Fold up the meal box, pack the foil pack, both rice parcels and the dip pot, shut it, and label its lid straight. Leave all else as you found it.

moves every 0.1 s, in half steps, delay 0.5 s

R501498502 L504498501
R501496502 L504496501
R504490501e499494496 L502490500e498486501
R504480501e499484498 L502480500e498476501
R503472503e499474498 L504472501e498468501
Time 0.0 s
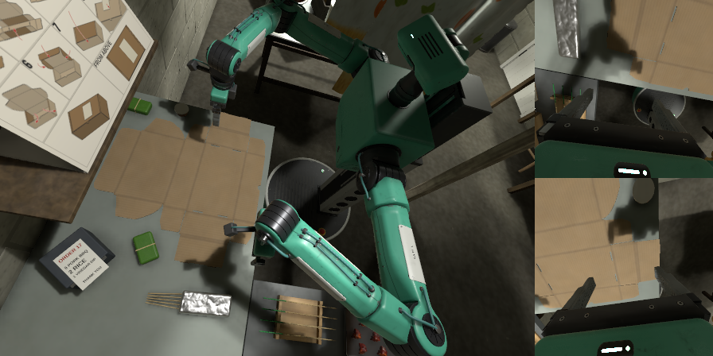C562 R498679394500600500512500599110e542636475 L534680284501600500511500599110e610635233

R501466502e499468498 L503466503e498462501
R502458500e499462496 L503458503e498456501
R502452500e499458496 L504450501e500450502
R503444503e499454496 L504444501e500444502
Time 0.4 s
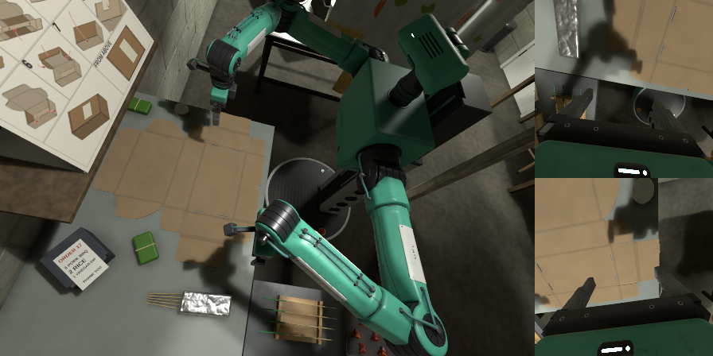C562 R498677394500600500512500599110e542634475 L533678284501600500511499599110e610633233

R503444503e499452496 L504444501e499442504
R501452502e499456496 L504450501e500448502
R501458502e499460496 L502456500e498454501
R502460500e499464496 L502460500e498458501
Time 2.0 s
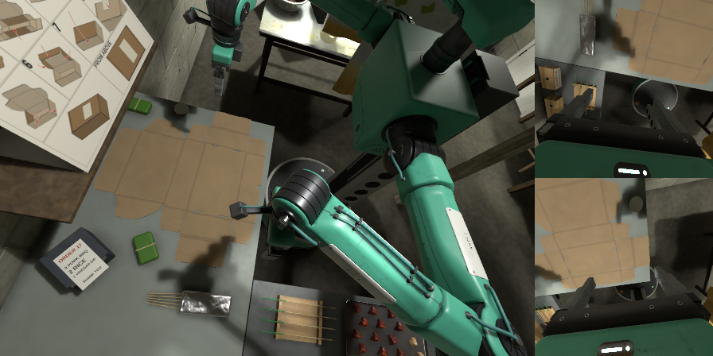C562 R498641394500600500512500599110e543598475 L534642284501600500511499599110e610597233

R504458501e499462496 L502458500e498454501
R503458503e499462498 L504458501e498456501
R503458503e499460498 L506458501e498454501
R503452503e499456496 L503452503e498448501
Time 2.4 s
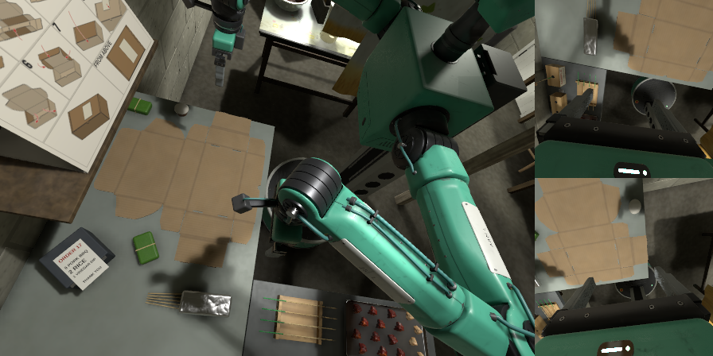C562 R498632394500600500512500599110e543589475 L534633284501600500511500599110e610588233

R503456503e499458496 L503454503e498452501
R501458502e499462496 L504458501e498454501
R501460502e499462496 L504458501e500454502
R504460501e499464496 L504460501e498456501
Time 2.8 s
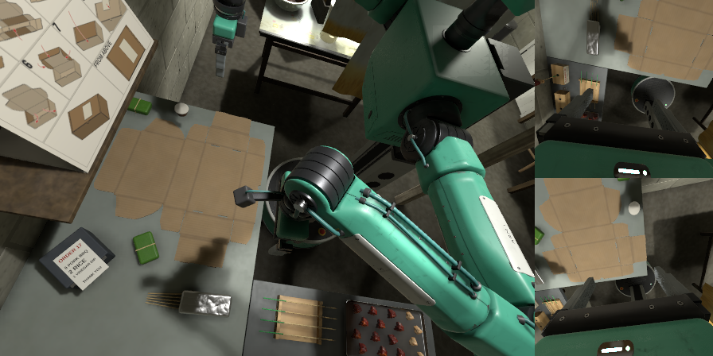C562 R498623394500600500512500599110e543580475 L534624284501600500511499599110e610580233

R504460501e499464496 L504460501e498458501
R503462503e499464496 L504462501e498458501
R503468503e499468498 L504466501e498462501
R503476503e497474497 L503474503e496468499
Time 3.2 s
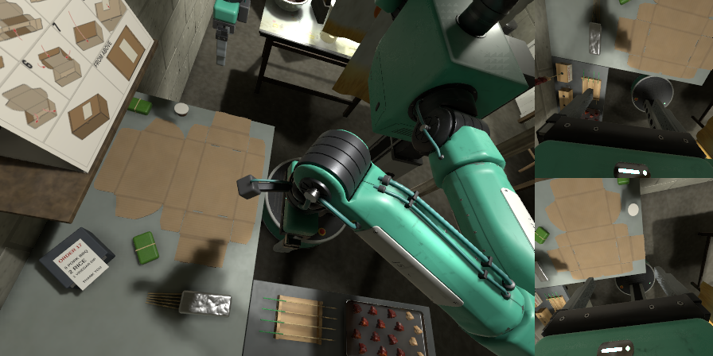C562 R498614394500600500512500599110e543571475 L533615284501600500511500599110e610570233

R501484502e497484497 L503484503e500478500
hold
hold
hold
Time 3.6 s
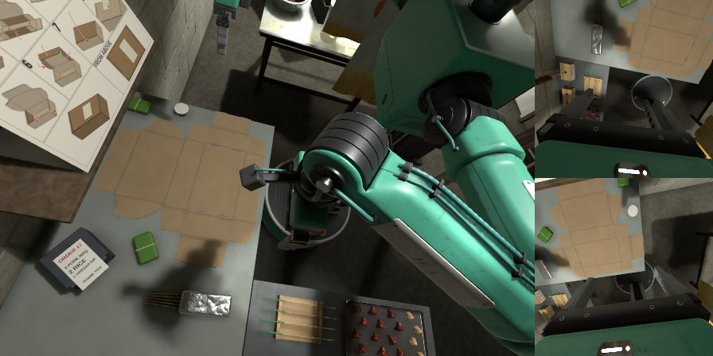C562 R498606394500600500512500599110e543563475 L533607284501600500511499599110e610563233

hold
hold
B501504505
B503516519
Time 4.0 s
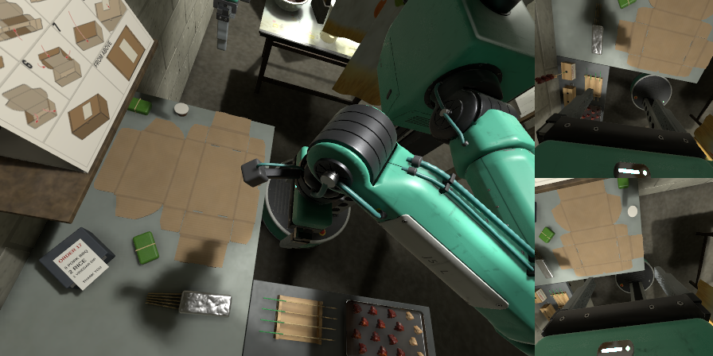C562 R497605394500600500512500599110e542561475 L533606284501600501511499599110e610561233

B505530535
B507542549
B507549557
B507550558
B507545552
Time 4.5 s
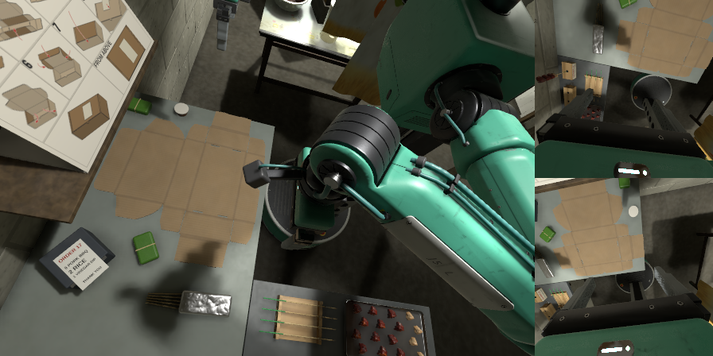C562 R496604386500600499508501600110e540561470 L536605278501600500508500600110e613561229

B506535541
B503520525
hold
hold
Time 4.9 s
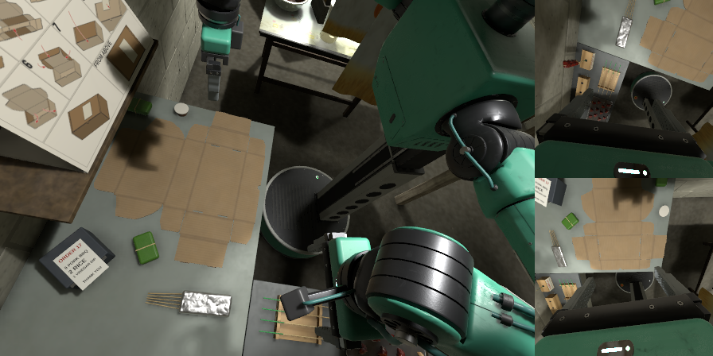C562 R494605343500600501493500600110e524561432 L549607242501600501493499600110e635562206

hold
hold
hold
hold
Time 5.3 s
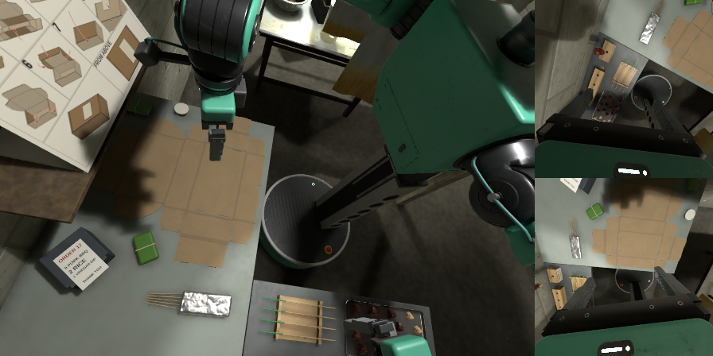C562 R496604322500600501485499599110e518561414 L560606225500600501485499599110e647560196

hold
hold
hold
hold
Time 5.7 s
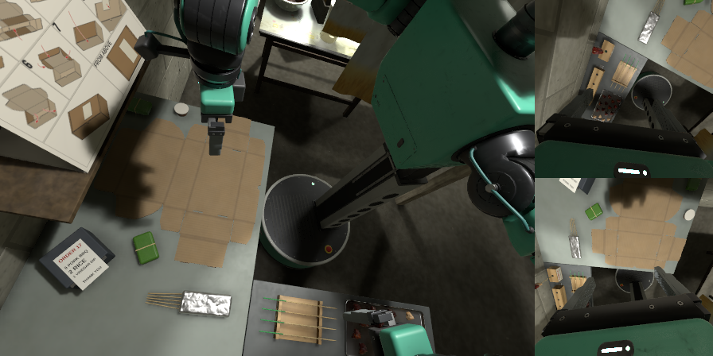C562 R496605323500600500485500599110e518561412 L559606226501600501485499599110e647561196

E493505
E472520
E446539
E428551
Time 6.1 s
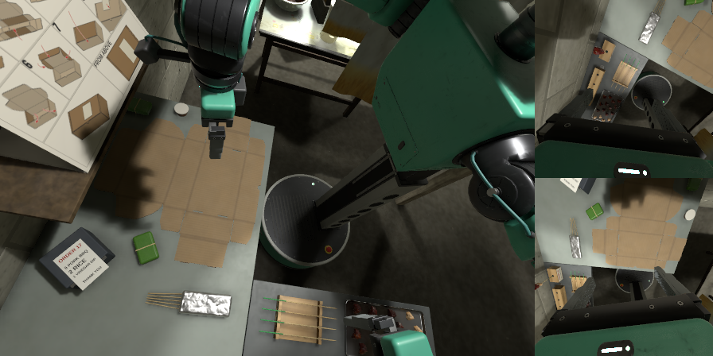C562 R496604323500600500485500599110e518561413 L559606227501600501485500599110e647561196

E433548
E456531
hold
hold
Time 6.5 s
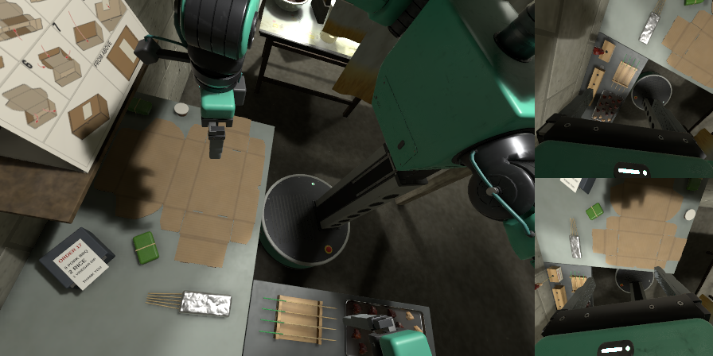C562 R496605322500600500485500599110e518561413 L559606226501600501485499599110e647561196

hold
hold
hold
hold
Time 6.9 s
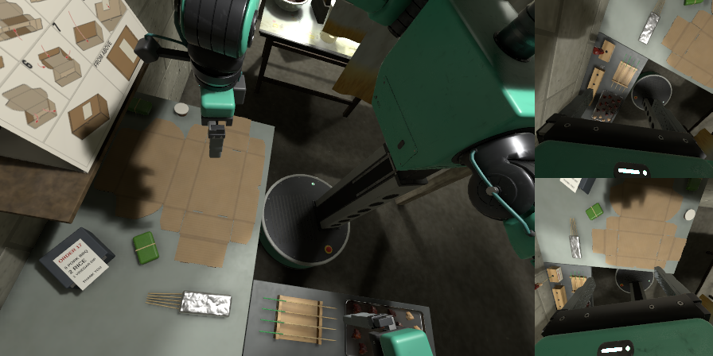C562 R496605323500600500485500599110e518561413 L559606226501600501485499599110e647561196

Re499510496
Re494538489
Re492562486
Re493572481
R502498502e496572475
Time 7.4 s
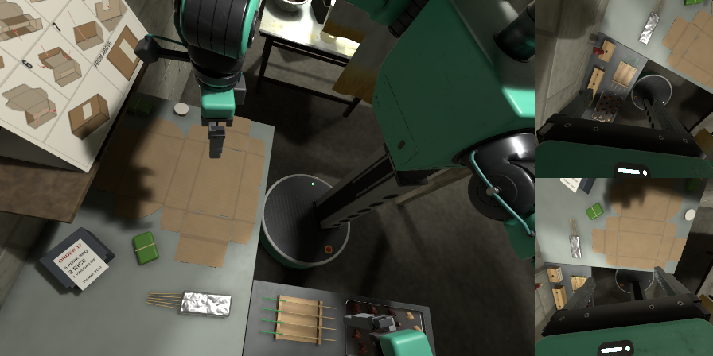C562 R496604323500600500485500599110e518561413 L559606226501600501485499599110e647561196

Re498568475
Re503564472
hold
Re502516488
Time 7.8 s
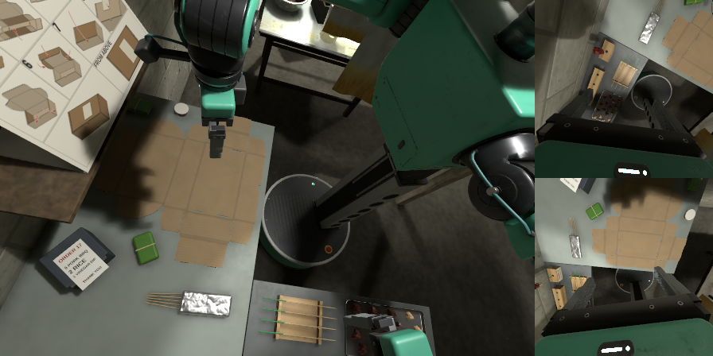C562 R496604323500600500485500599110e517572411 L559606226501600501485499599110e647561196

hold
hold
hold
R504546525500504500500e497496538 L517558507503504494500e499538494
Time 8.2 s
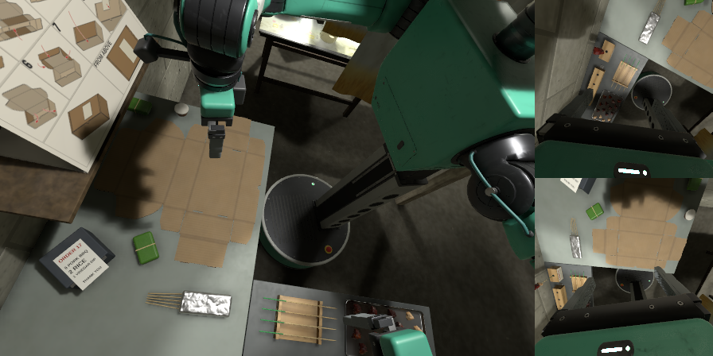C562 R496604323500600500486500599110e517584407 L559606226501600501485499599110e647561196

R508594546500508500495e494488576 L530618516506508489500e501536494
R508616556500510500500e497492585 L531644530508512487500e495534495
R508608554498508500500e502516567 L530632538508514487500e489574492
R507582542498506500500e503522531 L524602537508514491500e487642494
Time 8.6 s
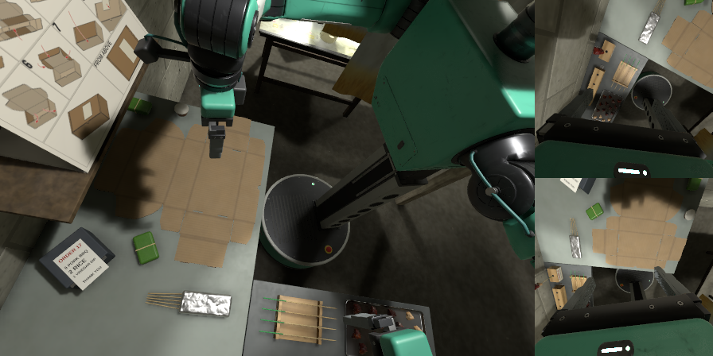C562 R496605323500600500485500599110e517585406 L559606226501600501485500599110e647561196

R506554525500504500500e504530525 L517566528503510494500e492634501
R505538519500504500500 L514548523503508496500e493592505
R506538521500504500497 L513544527503510496500
R504538523 L513544529503510496500
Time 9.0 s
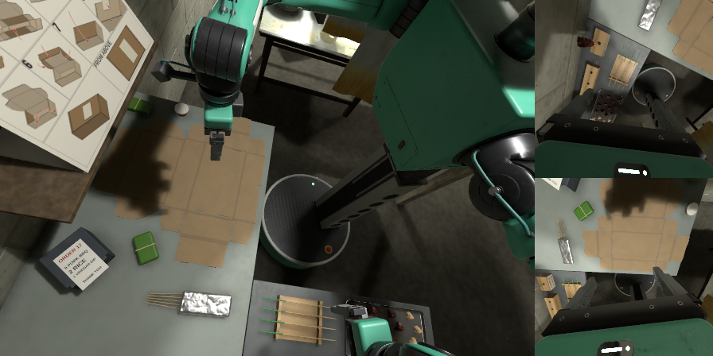C562 R497626333500600500491500600105e517585423 L565633231510599506493495600110e646572195

R503550527498504500500 L511554539503512496500
R505578538498506500500 L511578565505522497500
R507604550500508500495 L508594593505532497500
R508612554500510500500e518552544 L502592610502540500500
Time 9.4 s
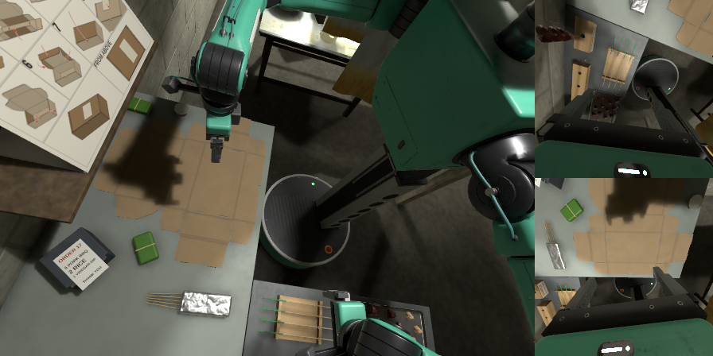C562 R498637337500600501495499600102e518590428 L567646237514599508500492600110e645593195

R508612554500510500500e521548542 L497580619499548504500e433606547
R508612554500510500500e523552539 L494566625497554508500e417578544
R509612552500510500496e526552535 L489554626492558513500e410572551
R509612552500508500500e526550533 L485546629488568520500e402568559
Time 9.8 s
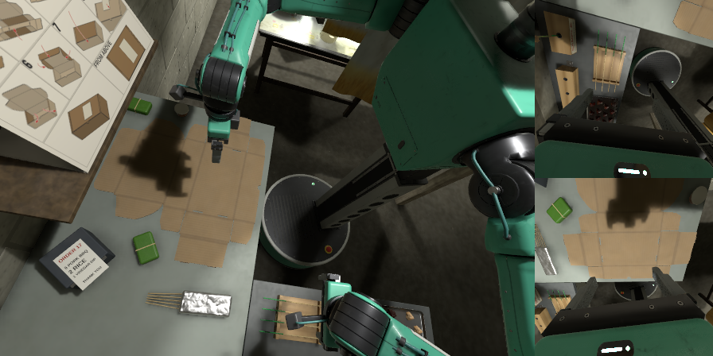C562 R499653345500600500499500600097e520600435 L569662250518598508516489598110e640613200

R507610552500508502497e529550530 L480536624485576526500e399558563
R509612552500510502500e530550528 L476524611480582533500e407548564
R508594544500508500500e525540521 L473512593475582538500e423534557
R506550525500504500500 L469504572474584542500
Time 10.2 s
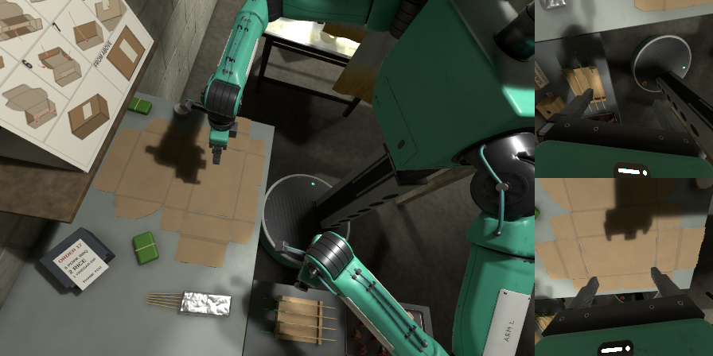C562 R500678356500600500506500600093e525610444 L567678276514599499553493585110e623633210

L467514557480574541492
L472546552494550531500
L477574551509532520491
L477586549514524515500
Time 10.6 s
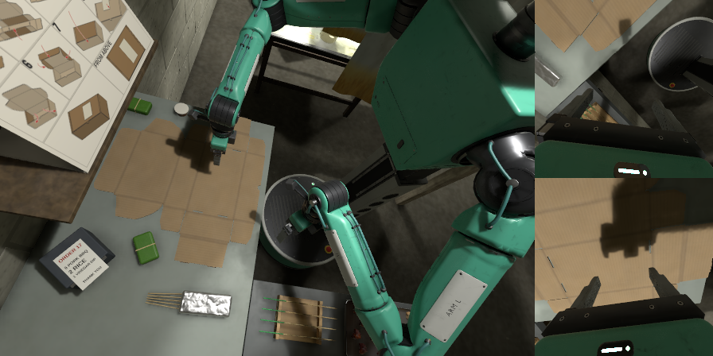C562 R501703367500600500513500599090e531620450 L560684302480596482592525532110e604643223

L477586549514522515492
R502498500 L477586551513522517500
L482574542514520513500e506512511
L492540521509512506500
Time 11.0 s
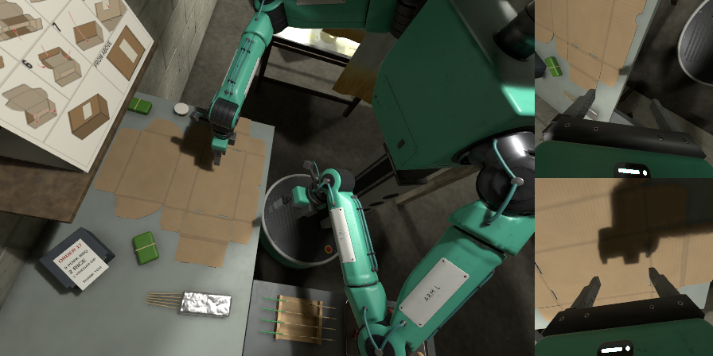C562 R501703367500600500513500599090e532621451 L554695313455589491589545498093e600645227

hold
hold
L502500498500498500500
hold
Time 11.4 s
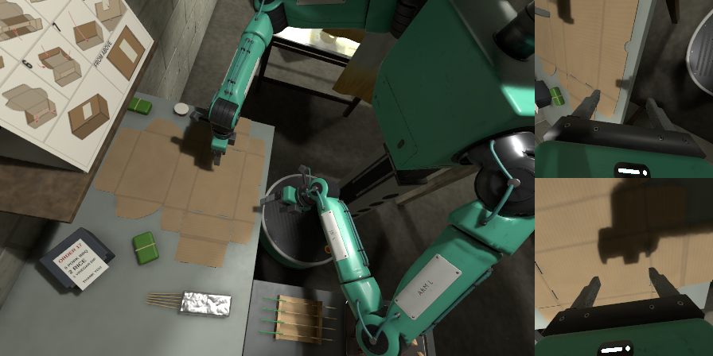C562 R501703367500600500513500599090e532621450 L550710322447584505584554489085e602650231

hold
hold
hold
L504498499
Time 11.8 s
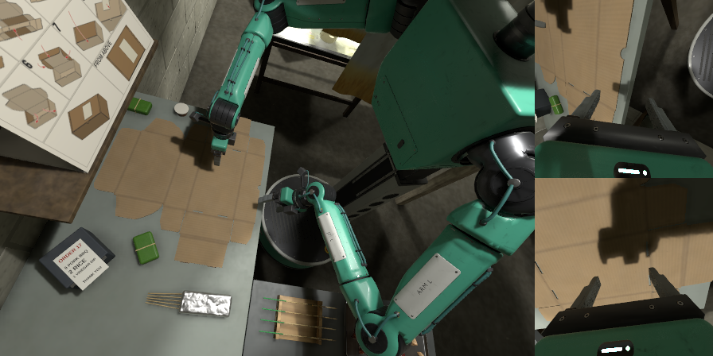C562 R501703367500600500513500599090e532621450 L549711323446584507583555489085e603650230

R504496501
hold
R502498500
hold
R502502498
R499528496
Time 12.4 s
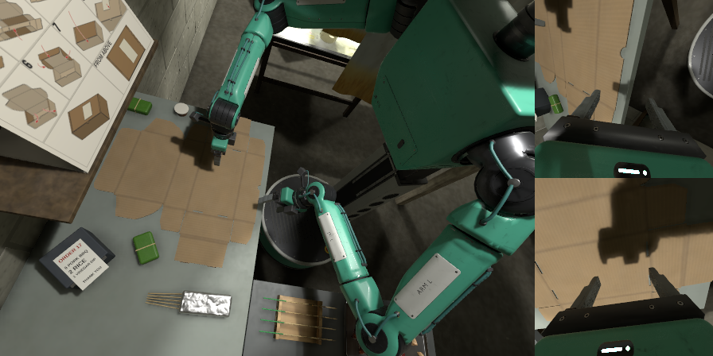C562 R502703367500600500513500599090e532621451 L549711323446584507583554489085e603650230

R497562491
R499566492
R501548496
R500534500
R502528500e502510488
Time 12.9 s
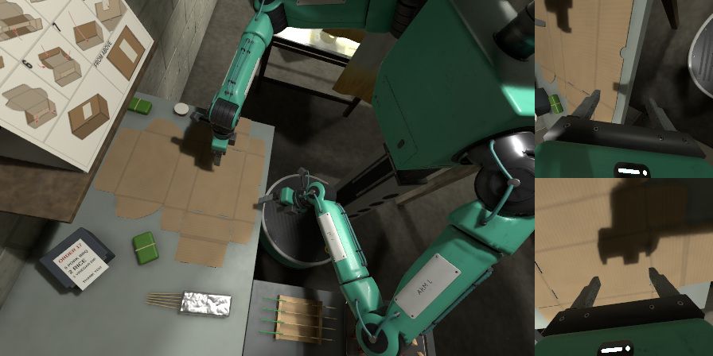C562 R501705367500600500513500599090e532622449 L550711323446584507583554489085e603650230

R502518500e499504492
hold
R502504502500502500500 L500500500
hold
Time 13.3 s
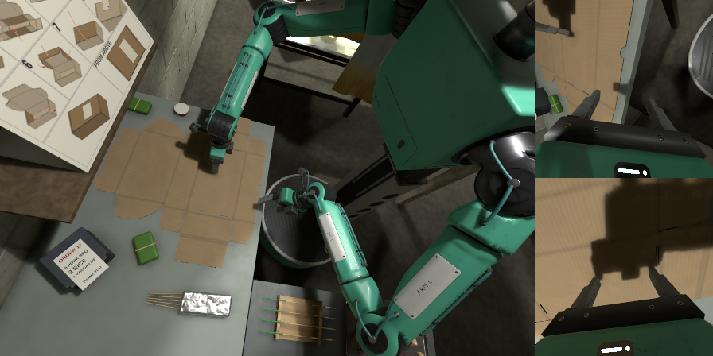C562 R501717365500600501513499599090e534628445 L549711322446584507583554489085e603650230

hold
R502510502 L496508499
R504516501 L488520498
R527520499 L482528499
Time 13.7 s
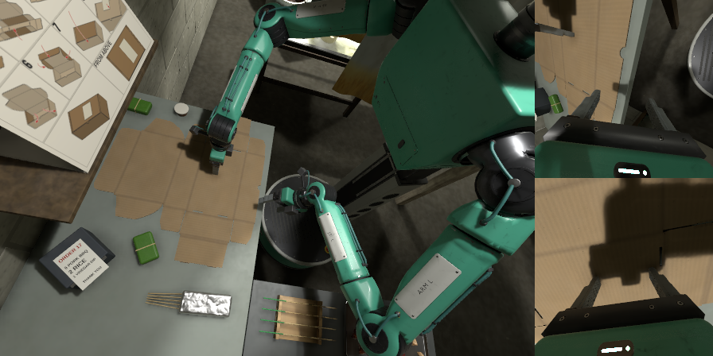C562 R501719365500600500513500599090e534628445 L550711323446584507583554489085e603650230

R558520494 L480530498
R585520491 L480528496
R587520493e514518511 L482526497
R564520497 L488516498
